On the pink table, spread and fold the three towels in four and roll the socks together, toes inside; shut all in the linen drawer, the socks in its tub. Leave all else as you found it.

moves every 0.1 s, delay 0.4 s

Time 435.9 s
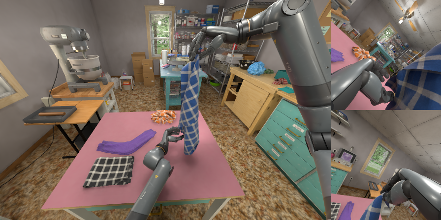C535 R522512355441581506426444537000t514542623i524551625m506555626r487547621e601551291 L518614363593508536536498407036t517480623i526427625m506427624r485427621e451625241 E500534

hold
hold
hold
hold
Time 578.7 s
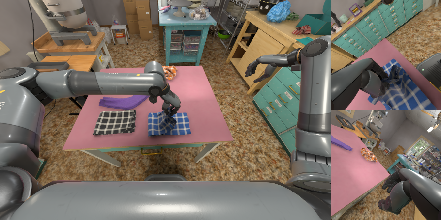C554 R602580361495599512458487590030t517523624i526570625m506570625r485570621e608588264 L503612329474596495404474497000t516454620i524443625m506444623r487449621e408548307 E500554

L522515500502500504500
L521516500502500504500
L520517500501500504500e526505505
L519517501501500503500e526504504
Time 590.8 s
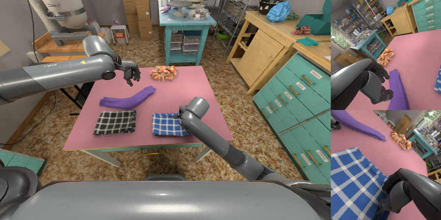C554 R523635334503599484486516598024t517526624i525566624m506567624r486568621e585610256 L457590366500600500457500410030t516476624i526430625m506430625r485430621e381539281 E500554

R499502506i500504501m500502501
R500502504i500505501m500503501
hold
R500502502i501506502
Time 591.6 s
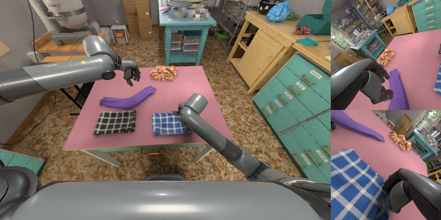C554 R522635339502599484486516598024t517526624i525566624m506566624r486568621e584609259 L457590366500600500457500410030t516476624i526430625m506430625r485430621e381539281 E500554

R501496501i501507501
R501489503i501507501m500502501
R500479506m500500501
R500470509500499501500i500498500m500499500
R500466515502496502500i500495499
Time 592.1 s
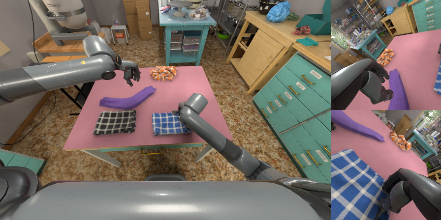C554 R522634339502599484486516598026t517526624i525568625m506568625r486568621e584609259 L457590366500600500457500410030t516476624i526430625m506430625r485430621e381539281 E500554

R501465521505494504500t500499500m500499499r500501500
R503470525507492505500
R504476526508490505500
R504482526508489506500
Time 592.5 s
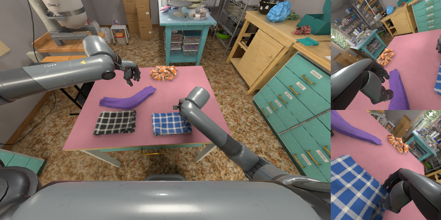C554 R523624342502599485484515598028t517526624i526572625m506569625r486568621e583608266 L457590366500600500457500410030t516476624i526430625m506430625r485430621e381539281 E500554

R504486526508489506500
R503490523508490506500
R503494520508491505500
R503497515506493504500
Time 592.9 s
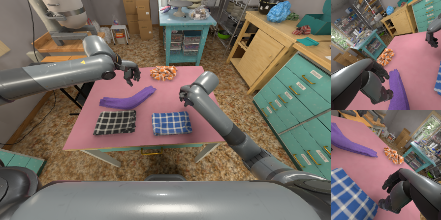C555 R523612354496600495470503595027t517525624i525568625m506568625r485569621e584604271 L457590366500600500457500410030t516476624i526430625m506430625r485430621e381539281 E500554

R502498511504496503500
R501499506502498502500
hold
hold
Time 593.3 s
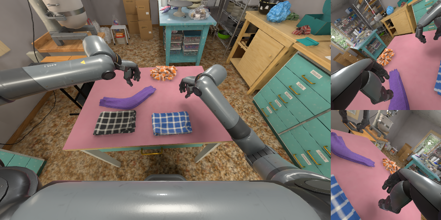C555 R524608364488599506457490590027t517525624i525568625m506568625r485569621e586602272 L457590366500600500457500410030t516476624i526430625m506430625r485430621e381539281 E500554

hold
B507500500
B522500500
B537500501
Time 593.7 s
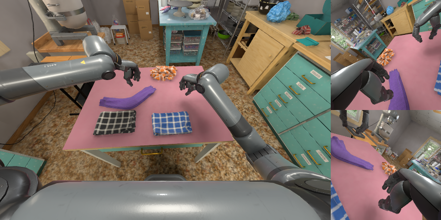C554 R525607366485599508454486588027t517525624i525568625m506568625r485569621e586602272 L457590366500600500457500410030t516476624i526430625m506430625r485430621e381539281 E500554

B545500501
R500504505 B545500500
B538500500
B524500500
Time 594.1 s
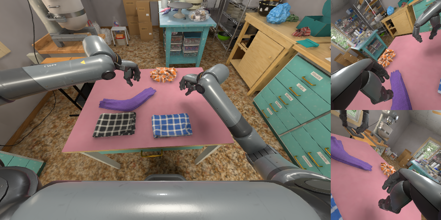C554 R525607367485599509455486588027t517525624i525568625m506568625r485569621e586603274 L457589366500600501457500410030t516476624i526430625m506430625r485430621e381539283 E500554

hold
hold
hold
hold
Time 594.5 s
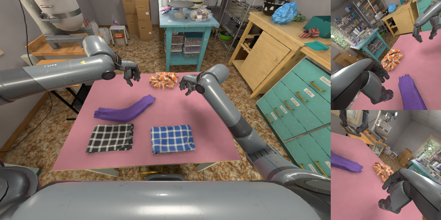C555 R525608365485599507454487588027t517525624i525568625m506568625r485569621e586602271 L457590365500600499457499410030t516476624i526430625m506430625r485430621e381538279 E500554

hold
hold
hold
hold
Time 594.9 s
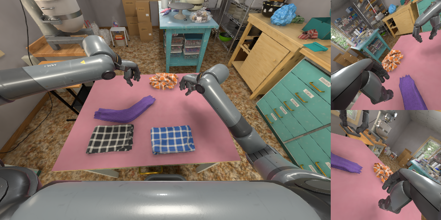C554 R525607366485599508455486588027t517525624i525568625m506568625r485569621e586602273 L457590366500600500457500410030t516476624i526430625m506430625r485430621e381539281 E500554

hold
hold
R499503503501500501500 L502503505500500499500
R498506506503501502500 L505506510500499498500
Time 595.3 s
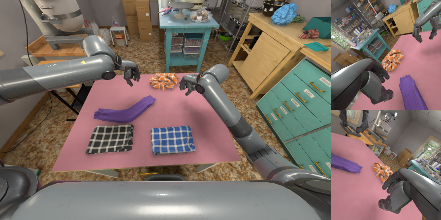C554 R525607366485599508455486588027t517525624i525568625m506568625r485569621e586602272 L457590366500600500457500410030t516476624i526430625m506430625r485430621e381539281 E500554

R497509509505501502500 L508510516501499497500
R496512512507501503500 L510514520501499496500
R495515515508502504500 L511518523501498495500
R495517517509502504500t500501500r500499500 L511520525502498494500t500499500i500501500m500501500r500501500
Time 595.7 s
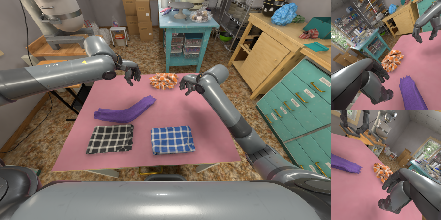C554 R524609367484598510455484588027t517525624i525568625m506568625r485569621e586603272 L458591368501600500458500409030t516476624i526430625m506430625r485430621e382540283 E500554

R494517518510502504500 L511521525502499494500
R493517519510502505500 L511521524502499494500
R493518519510502505500i500499500m500499500 L511523524502498494500
R493518519510502504500 L511524524502498495500
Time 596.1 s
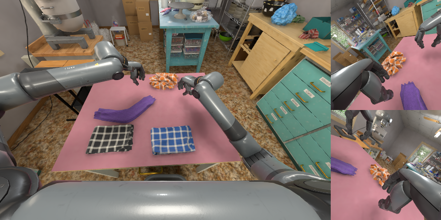C555 R522615374479595522459472586027t517525624i525568625m506568625r485569621e582606269 L463598378509600501460505409030t516476624i526430625m506430625r485430621e386547289 E500554

R492517520511502504500 L510525523503498495500
R492517520511502504500t500501500r500499500 L509525521503498495500t500499500i500501500m500501500r500501500e515517509
R492516518510502504500 L508524518503498495500e515515509
R493513516509501504500 L506520516503498496500
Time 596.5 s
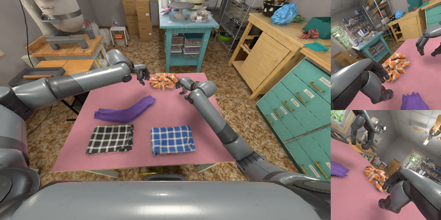C554 R519622384474590536464456582026t517526624i525568625m506568625r486568621e577610267 L468608389517599503462509408028t516476624i526431625m506431625r485431621e393555295 E500554

R495510512507501503500 L504516511502499497500
R497507508505501501500 L503510508501499498500
R498503504 L502506504
hold
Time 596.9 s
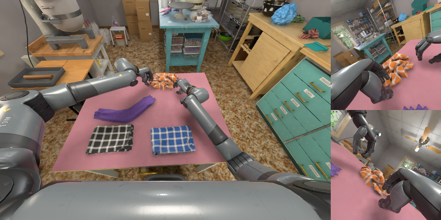C555 R516629392469581549469442576025t517526624i525567625m506567625r486567621e569612267 L472619397524597507465515407026t517475624i525432625m506432625r486432621e400562299 E500554

hold
hold
L500499500500499501500
R500501500 L501499502500499503500t500499500r500501500
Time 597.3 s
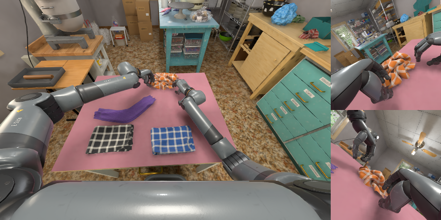C555 R515630395469579553470439573025t517527624i525567625m506567625r486567621e566612268 L473622400525596508466516407026t517475624i525432625m506432625r486432621e402564300 E500554

R500502501 L503500503500498505500i500501500m500501500
R500502501 L504501503500497506500m500501500r500501500
R499502501 L504501504499496508500t501495499i500503500m500501500r500501500
R498502502 L504501505499496509500t500498500i500502500m500502500r500502500
R498502503 L504502504500496508500t500496499i500502499
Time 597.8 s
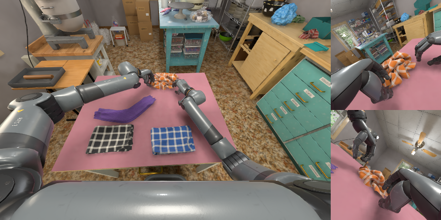C554 R515631395469579553470439573025t517527624i525567625m506567625r486567621e566612268 L473622400522597508467516407026t517474624i525432625m506432625r486432621e404564301 E500554

R499502504 L504504504500496508500t500499500i500502500m500502500r500502500
R498502507 L505505505499496508500t500497500i500502500r500502500
R496501509 L505507505499497507500t501491498i500505499m500502499
R495501511 L504509503500498505500t500499500i500501500m500501500
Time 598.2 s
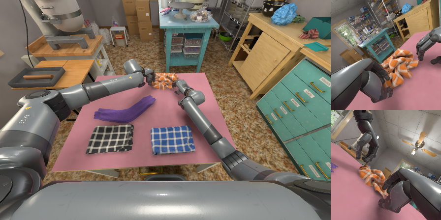C554 R514632396469579553470439573025t517527624i525567625m506567625r486567621e565612269 L474623402510599508471511405021t517471623i525435625m506434625r486434621e409564304 E500554

R495501512 L503509502t500503500i500499500
R494500512 L502510501i500498501
R495500512t499499500 L501510501t500503501
R496500511 L501510500
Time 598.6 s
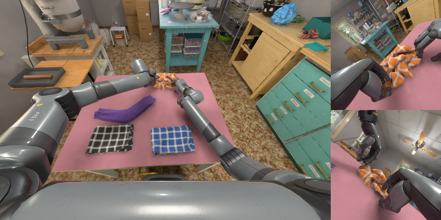C554 R513632399469579553470439573024t517527624i525567625m506567625r486567621e563610273 L476625404499600507476507403012t517466622i525438624m506436624r486436621e415565307 E500554

R496500509t499498500 L501508500
R497500507 L501506500
R498501505 L500504500
Rt500499500 L500502500
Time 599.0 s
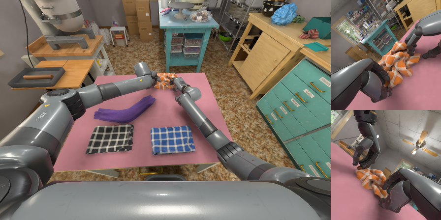C554 R511632405469579553470439573024t517527624i525567625m506567625r486567621e561608278 L477630405498600508476507403018t517470623i525436625m506436625r486436621e417568307 E500554

hold
hold
hold
Rt501503500i500499500m500499500r500496500 L500501501t500497500i500502500r500504500
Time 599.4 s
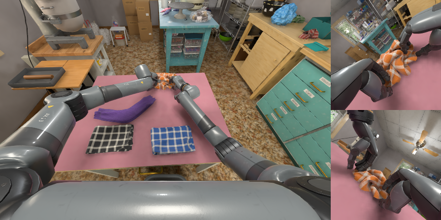C554 R509632408469579553470439573025t516526624i525567625m506567625r486567621e560607280 L477632405498600508476507403018t517470624i525437625m506436625r486436621e418569307 E500554

R500501500t501512497i499493498m500496499r500495500 Lt500493498i500504499m500502499r501506500
R500502499t503524492i499487496m500493497 L500501501t500498500i500501500m500501500r500503500
Rt504531487i499482494m500490496r500497500 L500501501t500493498i500504499m500502499r500504500
R500500498r500498500 Lt500501501i500501501m500501501r500499500
R501500498t498482506i501509503m500503503r500498500 L500500501t500499500i500503500m500504500r500501500
Rm500502504r500498500 Lt500500501
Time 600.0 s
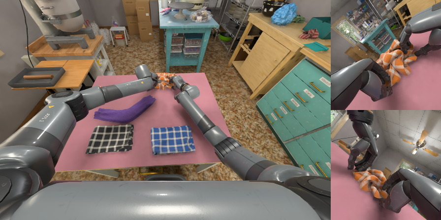C555 R510633407469579553470439574014t517534622i525563623m506565624r486563621e560607280 L477632405498600508476507403012t517466623i525439624m506437624r486440621e418569307 E500554

R501501499t500493504i500501501m500502502r500497500 L501501501t500494498i500504498m500501499r500504500
Rt502517494i499489497m500496498 L501501501t501485495i499509497m500503499r500504500
R500501498t500499501i500500501m500498500r500498500 L500501501t500498501i500503501m500504501
Rt499496503i500500502m500497501r500495500 L500501501m500503501r500505500
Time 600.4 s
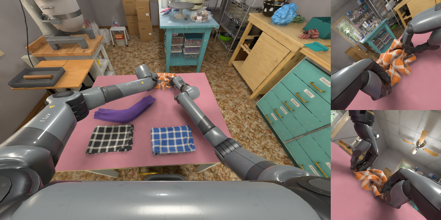C554 R510633407469579553470439573001t517543619i525560623m506560623r486561621e560607279 L477633405498600508476507403008t517465623i525441625m506440624r486441621e419569307 E500554

R500501499i500500502 Lt500502502i500503501m500504501r500505500
Rt500500501i500495500m500496500r500495500 Lt500497501i499506500m500505500r500505500
Rt500504500i499493499m500495500r500495500 Lt500495500i499506499m500506500r500504500
R501500499t500504500i499494499m500495500r500495500 Lt500494500m500506500
